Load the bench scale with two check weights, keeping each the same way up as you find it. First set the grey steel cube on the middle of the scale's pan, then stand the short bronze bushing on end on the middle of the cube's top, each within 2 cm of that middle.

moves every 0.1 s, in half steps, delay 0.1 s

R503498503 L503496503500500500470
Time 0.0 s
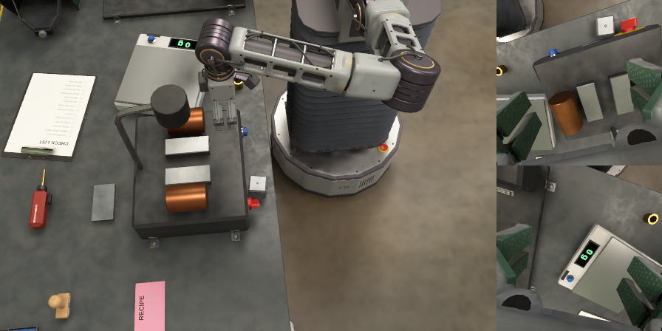C562 R461748534499600500508500400112e492707629 L483745414501600500508500400112e581706405

L510504498
L522516490
L526522486
L525518487
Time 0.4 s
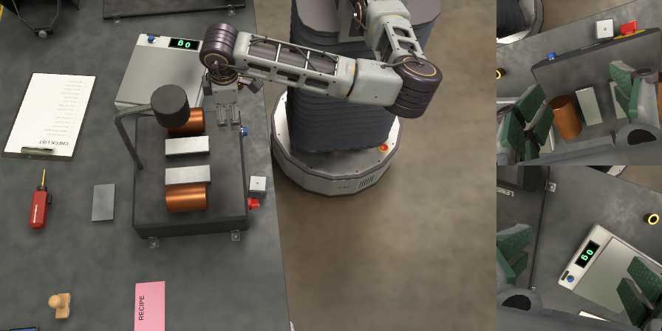C562 R461748534499600500508500400112e492707629 L486749412501600500508500400082e584712402

L519516491
L520514493
L521514492
L519514491
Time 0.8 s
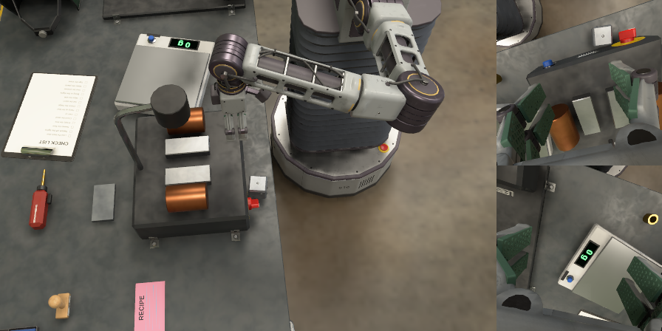C562 R461748534499600500508500400112e492707629 L490753410500600500508500400082e586721400

L519516491e510524495
L522516490e520498502
L525518490e531476507
L529520489e536466511
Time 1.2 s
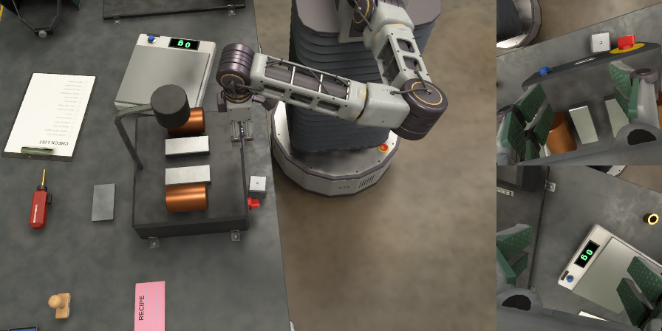C562 R461748534499600500508500400112e492708629 L494758407501600500508500400082e591722400

R502496504 L528520487e533470511
L525522487
L529528486
L541542478
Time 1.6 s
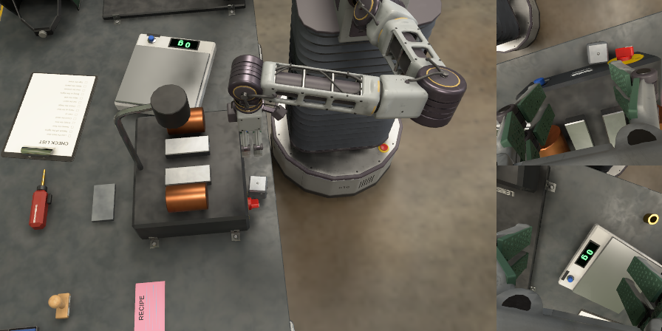C562 R461748534499600500508500400112e492707629 L500765403501600500508500400082e600715403

L551554471499498501500
L551566471
L548572474
L539578478
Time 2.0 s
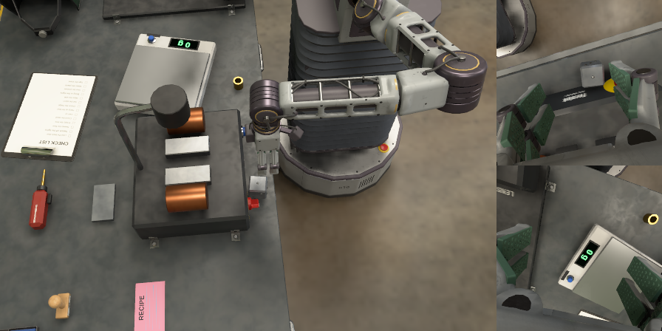C562 R461747534499600500508500400112e492707629 L511781396500600500508500400082e610709408

L526576486
L515562492
L507542498
L503518503
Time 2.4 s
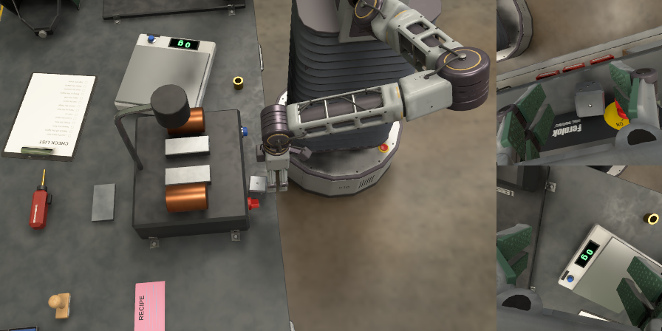C562 R461748534499600500508500400112e492708629 L513793394500600500508500400082e610710408

hold
hold
hold
hold
hold
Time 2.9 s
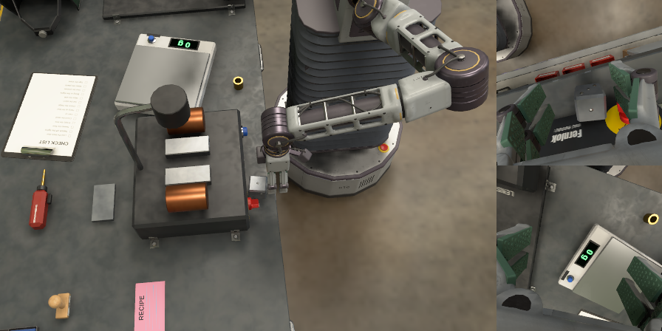C562 R461748534499600500508500400112e492707629 L513794395500600500508500400082e610710408

hold
L502494504
hold
L503494503
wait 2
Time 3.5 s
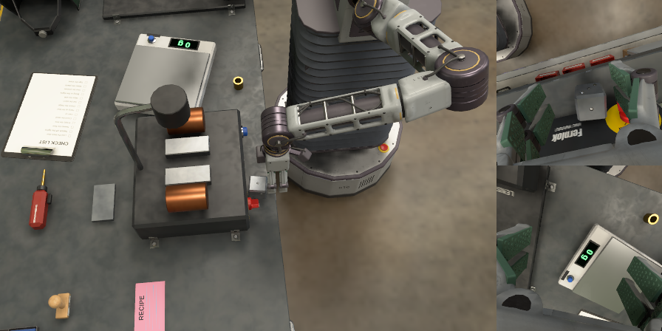C562 R461748534499600500508500400112e492707629 L513793395500600500508500400082e611709408

L496518502
L487540502
L485548502
L485542502
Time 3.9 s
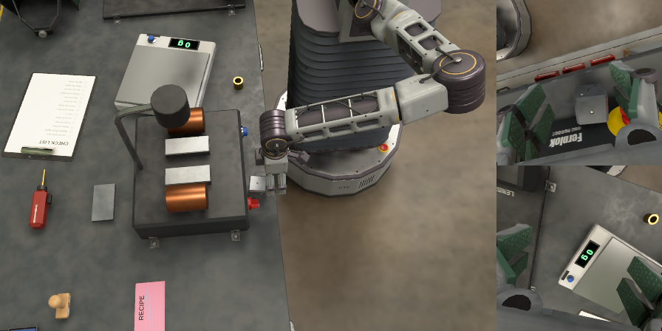C562 R461748534499600500508500400112e492707629 L511800395501600500508500400082e607712405

L487534502
L490526502
L494512503
hold
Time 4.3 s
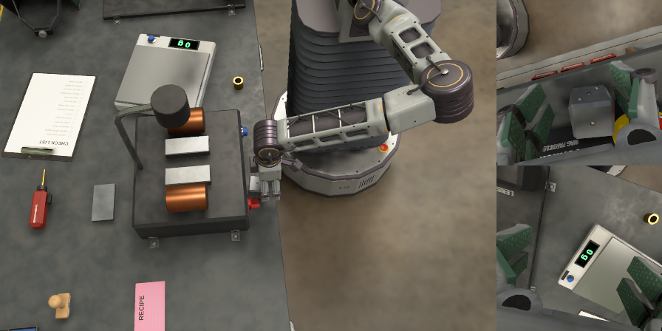C562 R461748534499600500508500400112e492707629 L508808395501600500508500400082e603716403

L501496501
L501496501499500501460
L501496501500500500460
L503496503500500500460
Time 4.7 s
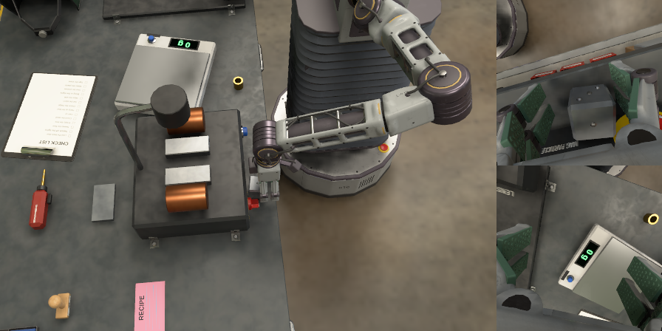C562 R461748534499600500508500400112e492707629 L508808395500600500508500400074e603716403

L503496503500500500460
L503496503500500500460
L501496501500500500490
L501496501500500500490
L501492501500500500490
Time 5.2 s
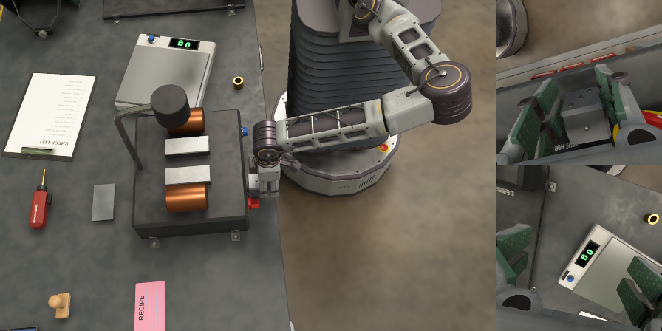C562 R461748534499600500508500400112e492707629 L508808395501600500508500400050e603716403

L501488501
L501478501
L503470503
hold
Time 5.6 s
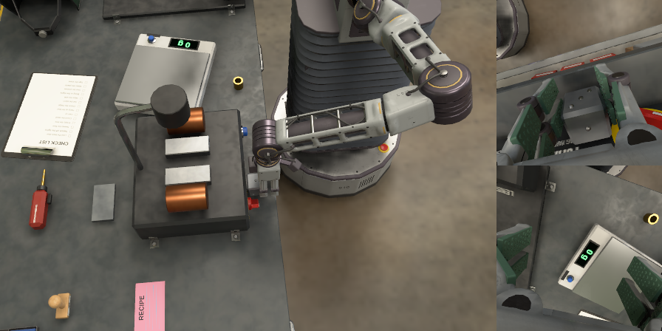C562 R461748534499600500508500400112e492707629 L508805395501600500508500400050e604715404

L502488504
hold
hold
L503472506
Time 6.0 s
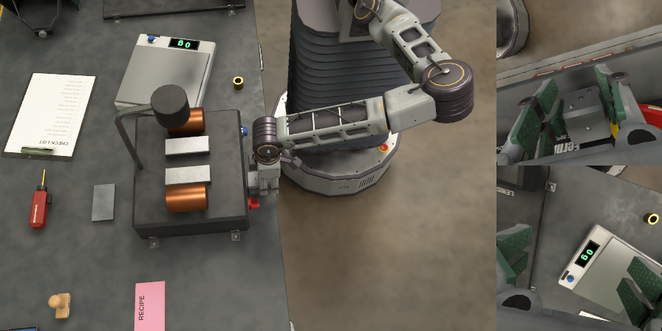C562 R461748534499600500508500400112e492707629 L508804395501600500508500400050e604715404

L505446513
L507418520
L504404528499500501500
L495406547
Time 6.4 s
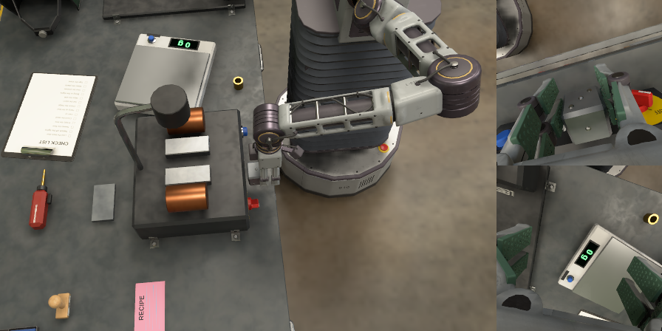C562 R461748534499600500508500400112e492707629 L509788399500600499508499400050e608711406

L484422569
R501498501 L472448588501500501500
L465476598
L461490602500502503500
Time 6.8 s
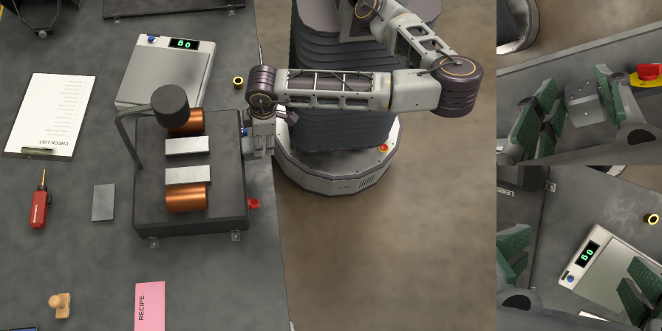C562 R461748534499600500508500400112e492707629 L502777419499600499508499400040e604714404

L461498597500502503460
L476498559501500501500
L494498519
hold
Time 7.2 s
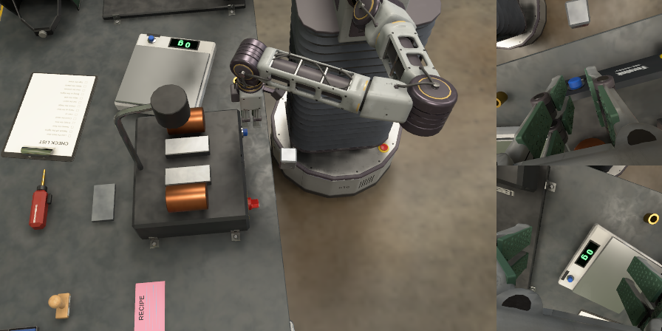C562 R461748534499600500508500400112e492707629 L497777429499600499508499400008e595722400

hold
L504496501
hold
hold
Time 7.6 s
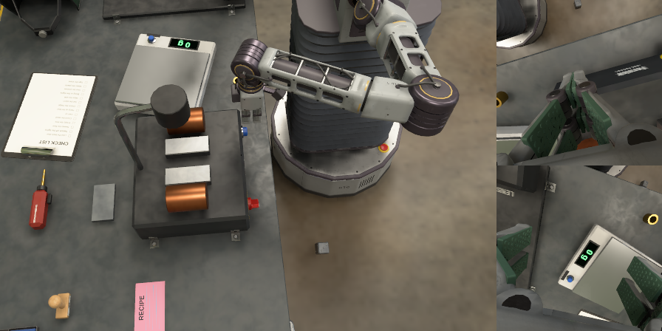C562 R461747534499600500508500400112e493707629 L497777429498600500508500400000e595722400

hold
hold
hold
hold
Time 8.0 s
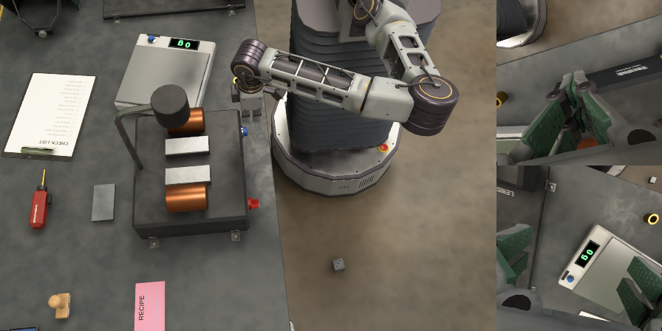C562 R461748534499600500508500400112e492707629 L497777429498600500508500400000e595722400

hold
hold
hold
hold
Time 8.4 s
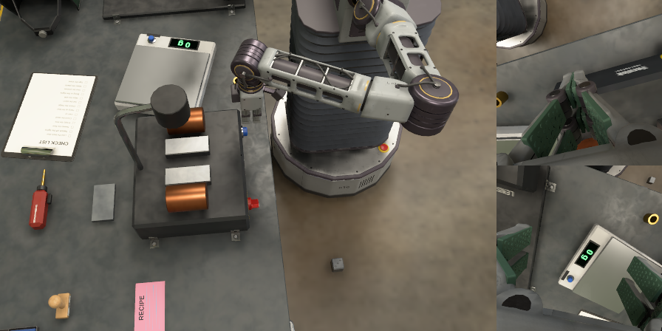C562 R461748534499600500508500400112e492707629 L497777429498600500508500400000e595722400

hold
L522500490500500494540
L544504478501500487540
L568506464502500480540
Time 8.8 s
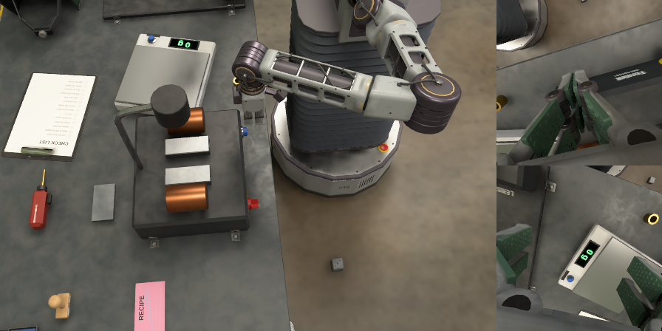C562 R461748534499600500508500400112e492707629 L502778426503600500508500400015e598718402

L586508453503500473540
L595510449503500470540
L595510449501500469540
L595510449501500469540
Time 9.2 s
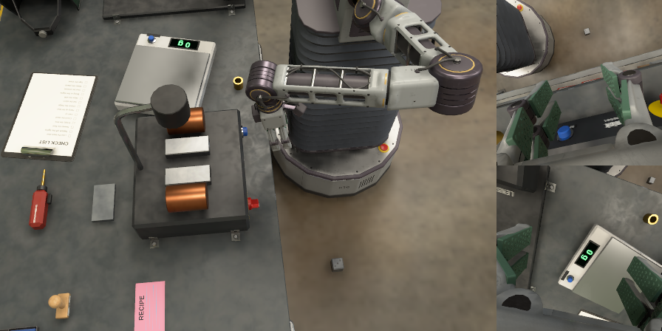C562 R461747534499600500508500400112e492707629 L521781415524597502508500400084e607709407

L590510452501500469529
L572508463500500476500
L551504473501500484500
L528500487501500490500
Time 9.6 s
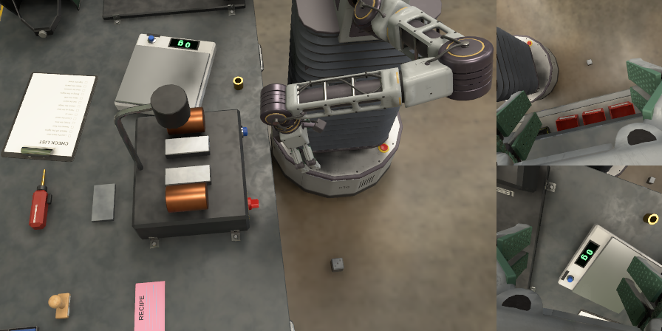C562 R461748534499600500508500400112e492708629 L537783406540591504508501400112e611703411

hold
hold
hold
R519486512 L515510492497506500478
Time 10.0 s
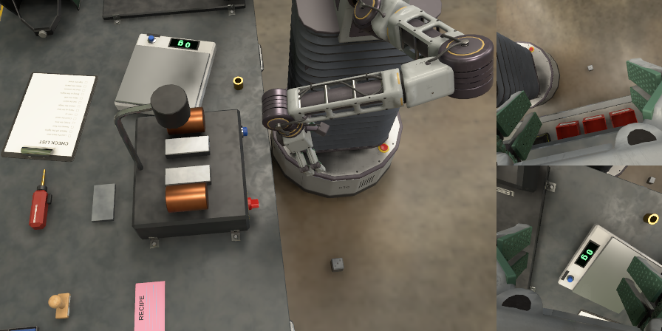C562 R461747534499600500508500400112e492708629 L538783405542591504508500400112e611703411

R538474521 L532526480497512500500
R557462533 L551542468497520497500
R571454540 L562556459497528497500
R577448543 L566564457497534497500
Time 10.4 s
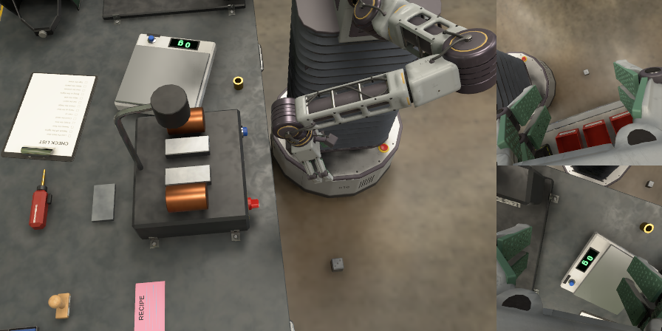C562 R474739541499600500508500400112e496705637 L549795397544590495490499400090e615701414

R580448546e526476540 L566566457496536496500
R579448544e527476538 L562572462496536496500
R579448544e527480535 L559576465494534497500
R580448546e527480533 L557582470496534499500
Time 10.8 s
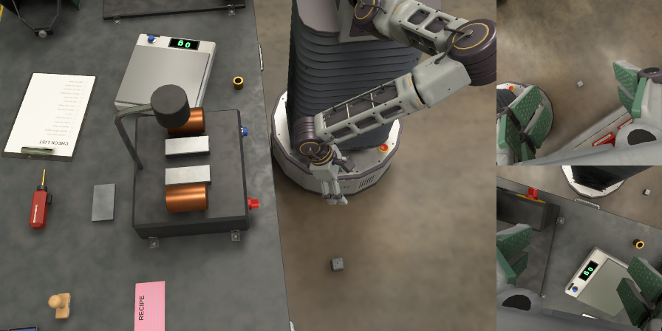C562 R492728551498600500508500400112e502700647 L563812389543588481465497407090e616698416

R579448544e527480530 L553584478497536497500
R579448544e528480528 L547588484496536496500
R573452542 L541592491494536497500
R557462533 L537596498496534499500
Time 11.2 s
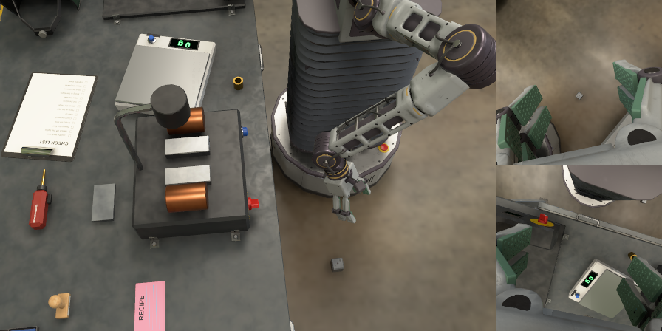C562 R508718560498600499508500400112e509696654 L573833385539586468441496420090e611701412

R539474522 L533600505497536497500
R520486513 L526600510497536497500
L521600516496534499500
L517600520496534499500
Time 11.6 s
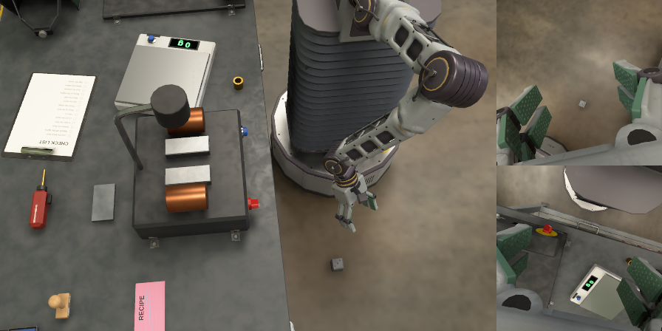C562 R512716562499600500508500400112e511695656 L578853386532585458424497436090e602712404

L515598525497534497500
L513598528496534496500
L513600531496536496500
L510598533497536497500
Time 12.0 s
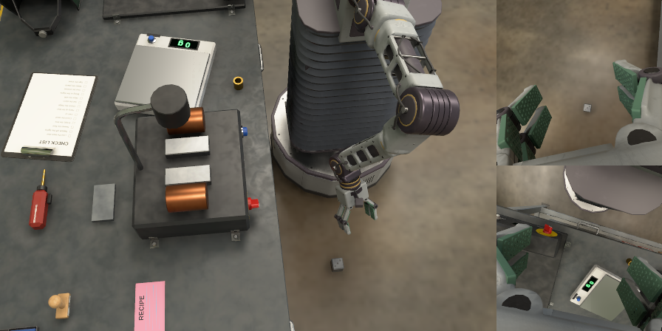C562 R512716562499600500508500400112e510695656 L581875392522583449409498458090e594732398

L510600536497534497500
L508598539496534499500
L506596541497532497500
L506594544499526499500
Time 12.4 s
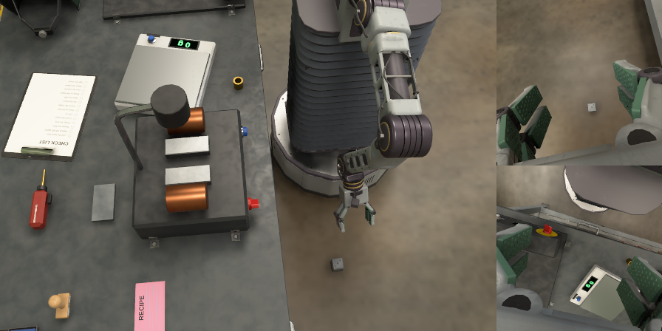C562 R511716562499600500508500400112e510695656 L583898400510581443401500483090e588756399

L505592545499518499500e473600524
L505594548
L499592548
L504588549500500500500
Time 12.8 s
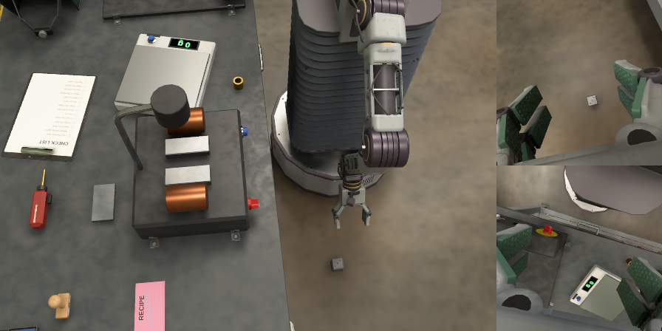C562 R511716562499600500508500400112e510695656 L583922411505581441400500491090e582779406

L501580547
L502562540
L501542528
L502520515
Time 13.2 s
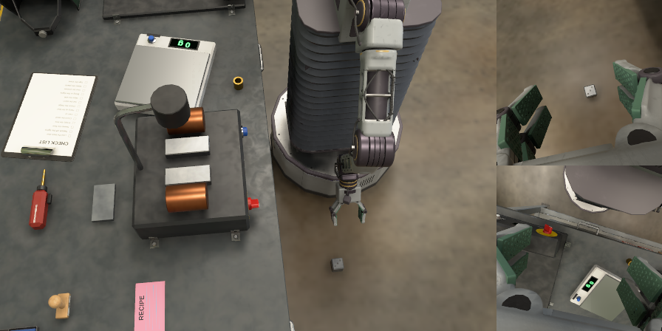C562 R512716562499600500508500400112e510695656 L584935418505581441400500492090e580794415

hold
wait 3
L500498500
R504496504
R504494504
